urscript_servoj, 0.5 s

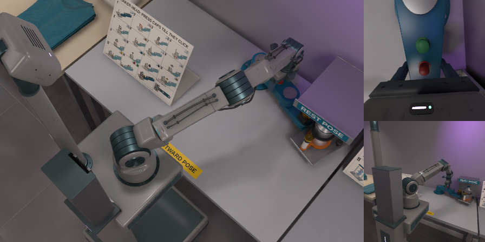R joints 29 64 32 60 -33 64 -74, 708 -161 101, -1 0 -100, 97 -24 -1, 81. Torso joints 565. Base. Camera -211 -522 1555, 32 33 -89, 68 -73 -3
servoj([0.5028, 1.1231, 0.5665, 1.0498, -0.5730, 1.1199, -1.2828])
rq_move(68)
set_torso([0.565])
set_base([0.000, 0.000, 0.0000])

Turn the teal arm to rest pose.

servoj([0.4812, 1.1683, 0.5781, 0.9510, -0.5892, 1.1613, -1.3911])
rq_move(93)
set_base([0.000, 0.000, 0.0001])
